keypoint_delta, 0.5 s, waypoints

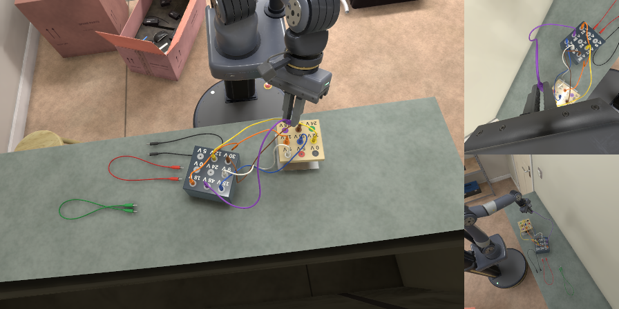R 83 585 306, -8 91 -41, -79 20 59, 10. Base. Camera 968, -7 93 36, 100 8 0

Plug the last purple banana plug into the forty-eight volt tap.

R530597612454470464466462448 B500500500
